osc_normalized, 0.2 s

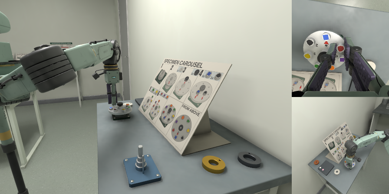R 614 40 72, 0 0 -100, -12 99 0, 16. Base. Camera 548 -728 308, 28 92 -28, 96 -29 -1

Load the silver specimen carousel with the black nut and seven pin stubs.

[-0.001, 0.000, -0.028, 0.000, 0.000, 0.000, 0.83, 0.000, 0.000, 0.000]
